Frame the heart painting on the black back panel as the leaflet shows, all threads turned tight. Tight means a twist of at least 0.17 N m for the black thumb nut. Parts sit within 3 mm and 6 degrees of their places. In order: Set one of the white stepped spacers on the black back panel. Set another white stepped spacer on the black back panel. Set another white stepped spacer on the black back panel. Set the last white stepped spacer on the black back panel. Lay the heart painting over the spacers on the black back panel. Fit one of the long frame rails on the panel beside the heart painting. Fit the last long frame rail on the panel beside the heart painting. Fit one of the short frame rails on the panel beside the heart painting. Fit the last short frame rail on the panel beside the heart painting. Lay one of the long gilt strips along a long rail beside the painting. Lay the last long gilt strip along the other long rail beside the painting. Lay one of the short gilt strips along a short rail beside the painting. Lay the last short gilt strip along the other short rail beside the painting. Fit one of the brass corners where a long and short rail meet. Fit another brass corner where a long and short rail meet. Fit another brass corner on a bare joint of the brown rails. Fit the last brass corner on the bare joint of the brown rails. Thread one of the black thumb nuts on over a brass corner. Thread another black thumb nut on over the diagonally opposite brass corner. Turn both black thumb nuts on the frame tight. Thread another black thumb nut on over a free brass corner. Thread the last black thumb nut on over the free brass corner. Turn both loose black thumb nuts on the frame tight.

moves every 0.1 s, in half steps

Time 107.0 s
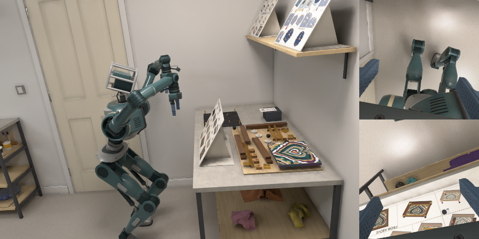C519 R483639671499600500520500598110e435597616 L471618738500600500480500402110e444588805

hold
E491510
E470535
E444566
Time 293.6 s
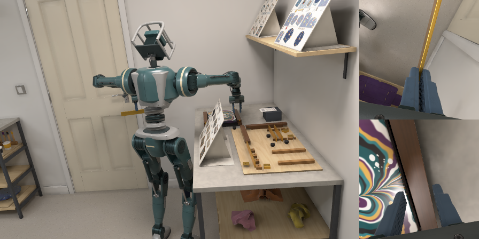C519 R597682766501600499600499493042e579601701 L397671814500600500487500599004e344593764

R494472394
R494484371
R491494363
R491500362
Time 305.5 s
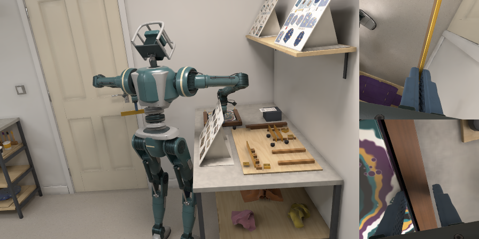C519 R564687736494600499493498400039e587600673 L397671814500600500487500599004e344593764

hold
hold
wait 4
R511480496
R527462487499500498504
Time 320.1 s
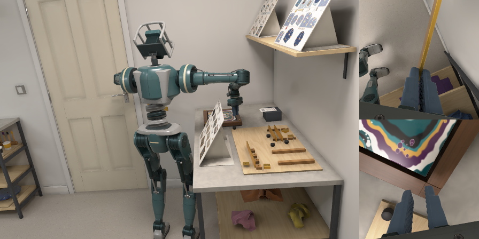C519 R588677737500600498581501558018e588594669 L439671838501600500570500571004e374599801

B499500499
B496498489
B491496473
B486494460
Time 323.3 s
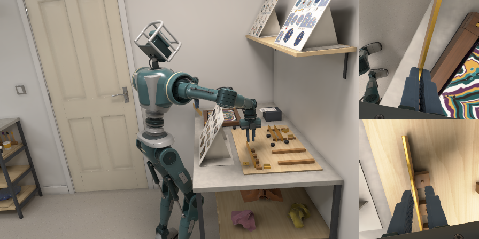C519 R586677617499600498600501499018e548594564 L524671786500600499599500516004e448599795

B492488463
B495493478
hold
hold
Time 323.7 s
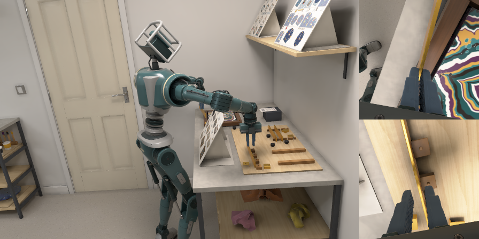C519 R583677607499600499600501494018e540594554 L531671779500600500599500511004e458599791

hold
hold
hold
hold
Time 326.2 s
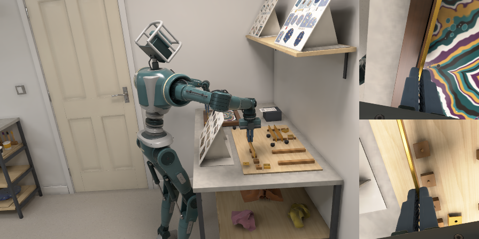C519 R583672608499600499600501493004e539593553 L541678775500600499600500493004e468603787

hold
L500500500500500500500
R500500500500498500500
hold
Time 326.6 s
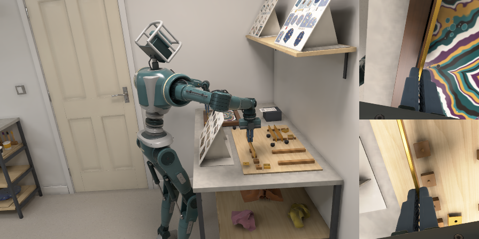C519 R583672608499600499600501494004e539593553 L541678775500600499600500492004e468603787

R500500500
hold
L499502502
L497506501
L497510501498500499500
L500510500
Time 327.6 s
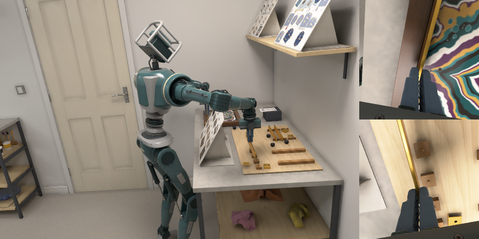C519 R583672608499600499600501494004e539593553 L540682775501600499600499492004e468605787

L500512500
L500510500
L500510500
L501510498
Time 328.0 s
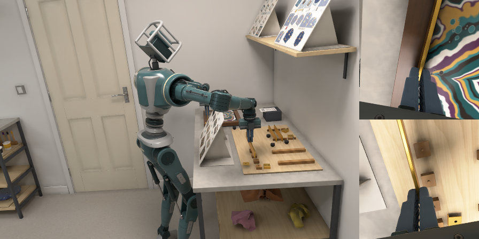C519 R583672608499600499600501494004e539593553 L540684775501600498600499492004e468606786

L501510498
L500510500
L500510500
L500508500
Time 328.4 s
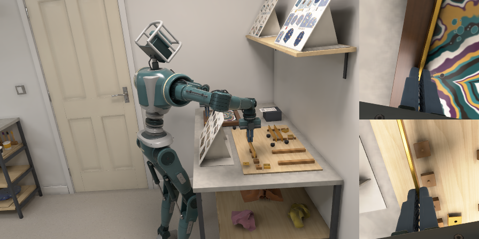C519 R583672608499600499600501494004e539593553 L541686775501600498600499492004e469607786

hold
hold
L498500499500500500512
hold
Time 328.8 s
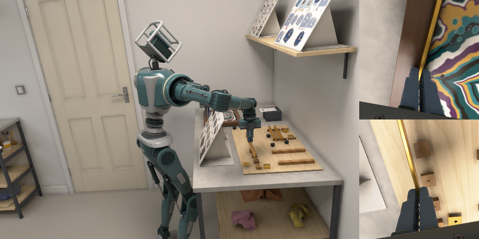C519 R583672608499600499600501494004e539593553 L540687775501600499600499492008e469607786

L500500500
hold
hold
hold
R519500522500514500500 L500482500
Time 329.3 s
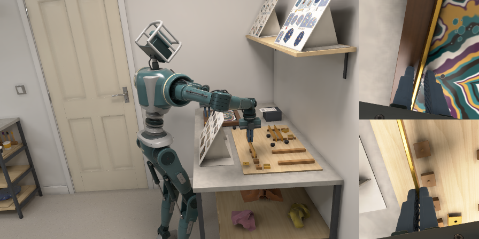C519 R583672608499600499600501494004e539593553 L540687775501600499600499492016e469607786

R542500547500528500500 L500466500
R568500575500542500500 L501462503
R583500593500552500500e586506588 L502468501
R590498601500558500500e586504604 L500480500
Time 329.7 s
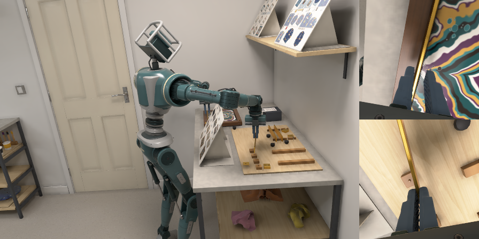C519 R596672622498600499594501466004e553595566 L541679775501600499600499492016e468604787

R589496598499558497500e572508605 L500492500
R570498579499546497500e553506589
R549500555501530498500
R525500528501516498500
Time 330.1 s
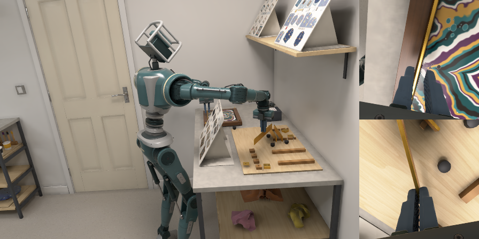C519 R611672638499600499577500437004e565596585 L541679775500600499600500492016e468604787

hold
hold
hold
B500501501
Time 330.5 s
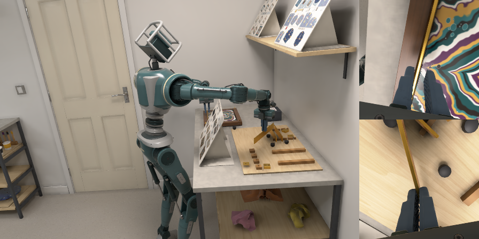C519 R612672639499600499576500435004e565596586 L541678775501600499600499492016e468604787

B502504511
B505508527
R501498503 B507512539
B507512537
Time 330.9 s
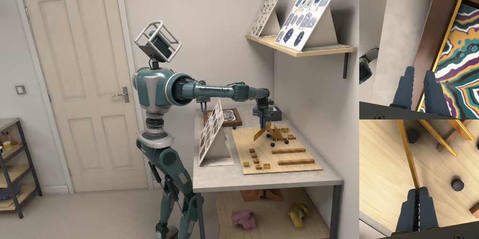C519 R613672653499600499580500440004e570596597 L533678784500600499600500499016e459604791

B505508523
B503504514
B504505520
L500500500 B507509534
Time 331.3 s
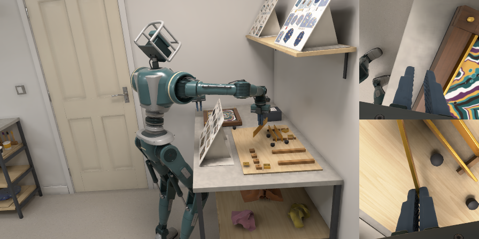C519 R613672666499600499584500445004e574596608 L525678791501600499600499505016e451604794

B509512539
B507510531
B504505516
B503504516
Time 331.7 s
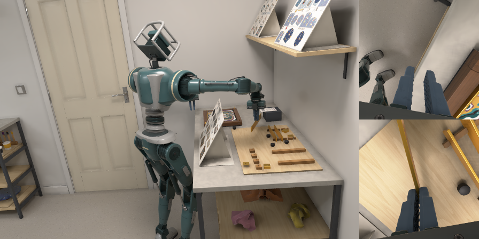C519 R612672686500600498588500453004e579596624 L513679803501600499599499514016e439604798

B506507528
B509511539
B510510536
B506506521
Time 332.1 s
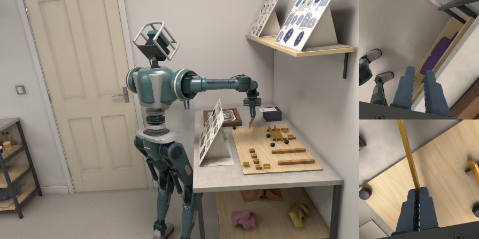C519 R610672706500600498592500462004e583596640 L500679813501600499597499524016e428604801

B504503514
B505505522
B509508536
B511510540
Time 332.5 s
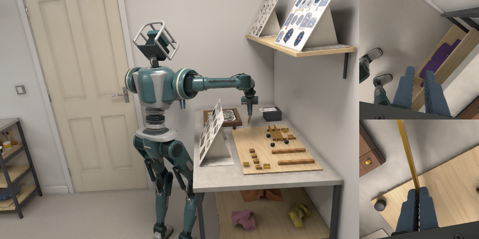C519 R608672719499600499595500468004e585596652 L491678818501600499595499530016e419604802

B508507529
B504504515
B505503516
B509506529
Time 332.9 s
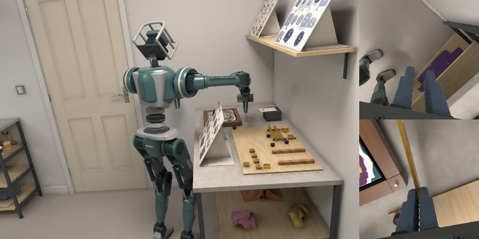C519 R605672733500600499597500474004e586596665 L482678824501600499593499537016e411604803

B512508538
B510508534
B506504519
B504502514
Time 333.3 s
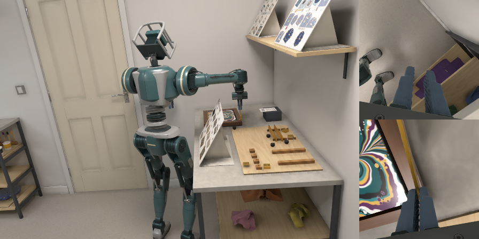C519 R599672752500600498599500483004e587596682 L468679832501600499589499545016e400604804

B507504523
B511507537
B513507539
B509505527
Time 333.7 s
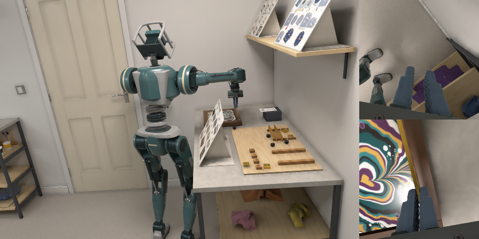C519 R593672769500600498600500492004e587596698 L455679837501600499585499553016e390604803

hold
hold
hold
hold
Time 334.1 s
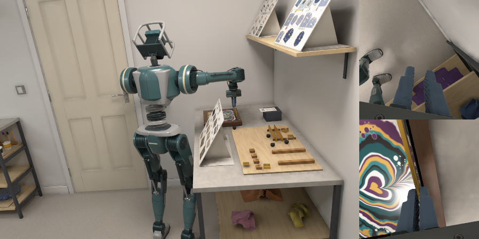C519 R592672772500600499600500494004e587596701 L453678837501600499584499554016e388604803

hold
hold
hold
R502514499
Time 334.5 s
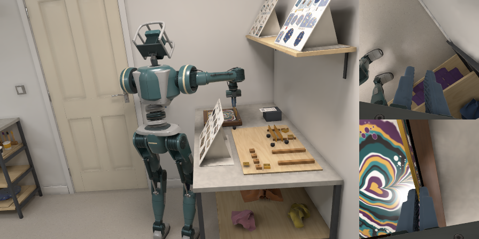C519 R592672772500600499600500494004e587596701 L453679837501600499584499554016e388604803

R502526499499500498500
R501530497
R501526497499500498500
R504516498
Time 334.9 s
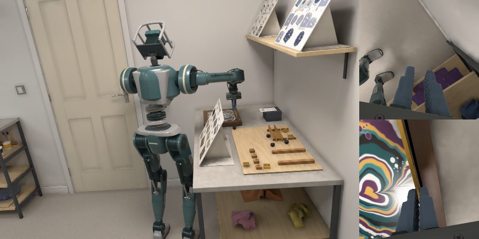C519 R592677772501600498600499494004e587598702 L453679837501600499584499554016e388604803

R502508499
hold
hold
hold
R500500500499500498500
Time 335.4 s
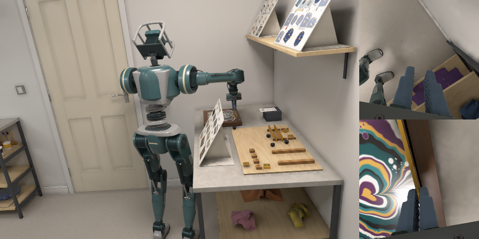C519 R592678772501600498600499494004e587598703 L453679837501600499584499554016e388604803

R500504500
R500506500499502498500
R500506500
R500506500
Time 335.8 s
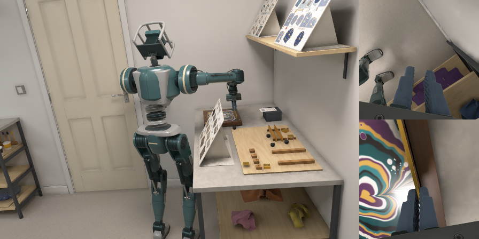C519 R593679772502600497600497493004e587599703 L453679837501600499584499554016e388604803

R500510500
R500512500
R500512500
R500512500
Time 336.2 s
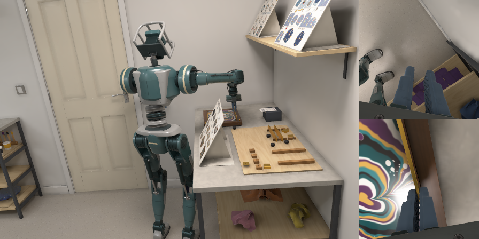C519 R593681772503600497600497493004e586600704 L453679837501600499584499554016e388604803

R500512500
R500512500
R500512500
R500512500
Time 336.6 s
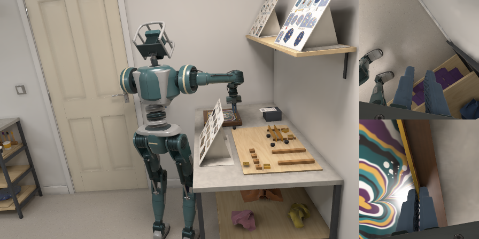C519 R593684772502600497600497493004e586601704 L453679837501600499584499554016e388604803

R500512500
R500510500
R500510500
hold
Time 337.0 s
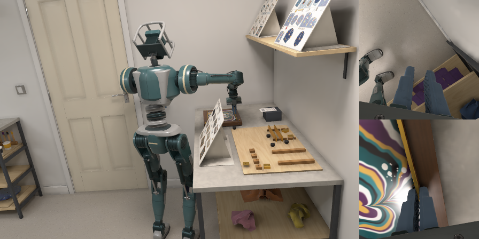C519 R593686772502600497600497493004e586602705 L453679837501600499584499554016e388604803

hold
R500500500
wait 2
R500500500500500500512
hold
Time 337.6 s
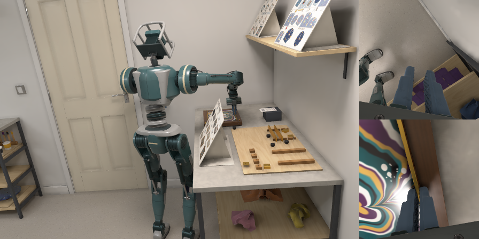C519 R593687772503600498600497493009e586602705 L453679837501600499584499554016e388604803

hold
hold
hold
hold
R506480484
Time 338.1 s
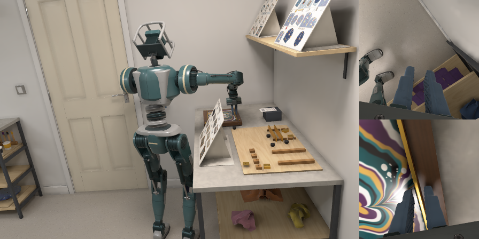C519 R593687771502600497600497493016e586602705 L453679837501600499584499554016e388604803

R517460464
R535458430500500500503
R550472400
R558486379501500502500
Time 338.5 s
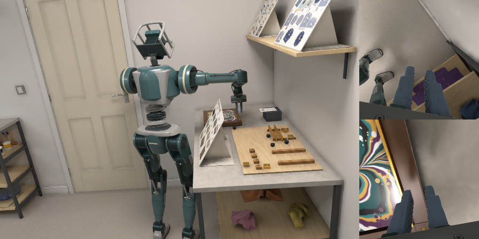C519 R601679755503600498600497493019e589598690 L453679837501600499584499554016e388604803

R562494373
R562498371
R562498373
R559500376499500503500
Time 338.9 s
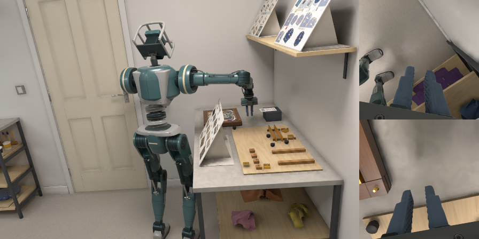C519 R614678727502600498600498493019e588595667 L453679837501600499584499554016e388604803

R558504377500498504500
R561502373
R564498367
R566496367500502500500
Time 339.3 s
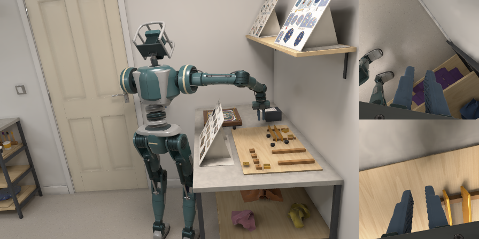C519 R627678700500600499600500494019e583592651 L453679837501600499584499554016e388604803

R564498372e479496457 Le500498500
R560500378e485500470
R557500386501500502500e490500482
R544500407e498500494
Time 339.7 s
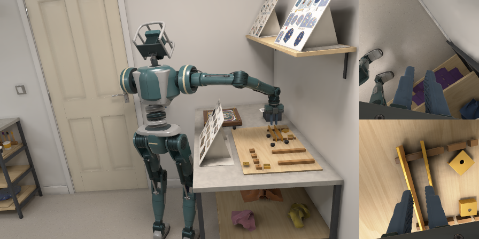C519 R639678675499600500600501493019e580591644 L453679837501600499584499554016e388603803

R531498436e499500498
R515498469e500500500
R504500489e501500502
Re501500502
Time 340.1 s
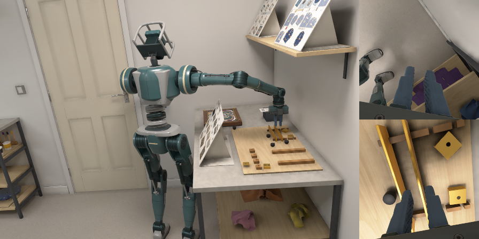C519 R642678669498600500600502493019e579591644 L453678837501600499584499554016e388603803

hold
R501502502
R500514500
R500528500
R500534500
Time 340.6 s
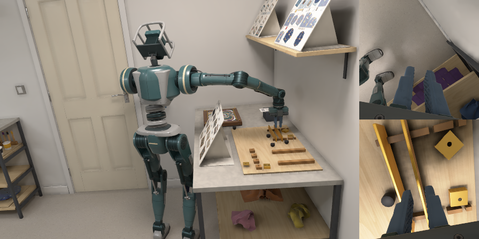C519 R642681669499600499600501493019e580591646 L453679837501600499584499554016e388604803

R500532500
R500526500
R498518501
R500510500
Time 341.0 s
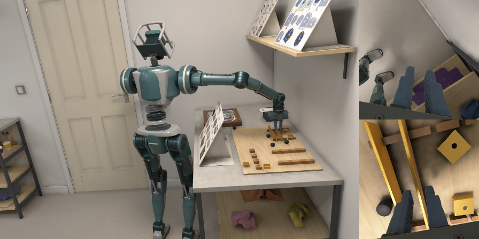C519 R642686669499600499600501493019e582592649 L453679837501600499584499554016e388604803

hold
hold
R498500501
R498500501500500500481
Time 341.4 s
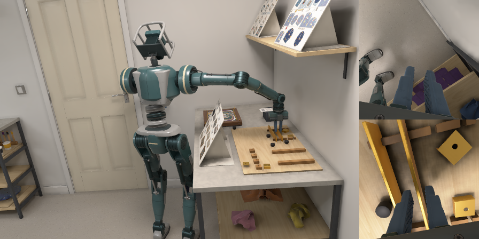C519 R642687669499600499600501493019e582593649 L453679837501600499584499554016e388604803

hold
hold
hold
hold
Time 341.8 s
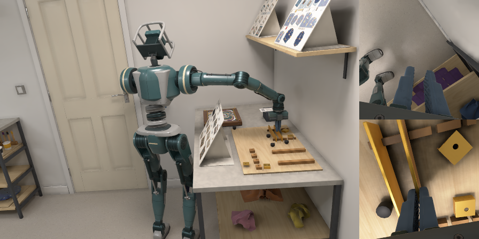C519 R641687669499600499600501493004e582593649 L453679837501600499584499554016e388604803

hold
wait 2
R500474500
R499448507500502500500
R486432532500510500500
